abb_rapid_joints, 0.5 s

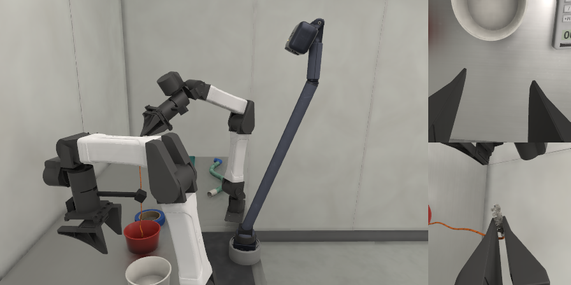R joints 44 -7 76 53 88 93, 310 15 384, 58 62 -53, 41 34 84, 9. L joints 10 12 81 90 86 12, 318 232 168, -7 -5 -100, -3 100 -5, 75. Camera -43 838 601, 16 -95 -26, -98 -17 1
T_ROB_R: MoveAbsJ [44.2,-7.4,76.2,53.4,87.6,92.7], vmax, fine, tool0;
T_ROB_R: g_MoveTo 8.8;
T_ROB_L: MoveAbsJ [10.5,12.1,81.2,90.0,86.3,11.9], vmax, fine, tool0;
T_ROB_L: g_MoveTo 75.0;

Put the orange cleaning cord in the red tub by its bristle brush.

T_ROB_R: MoveAbsJ [46.3,-0.9,81.4,60.0,92.7,92.7], vmax, fine, tool0;
T_ROB_R: g_MoveTo 0.0;
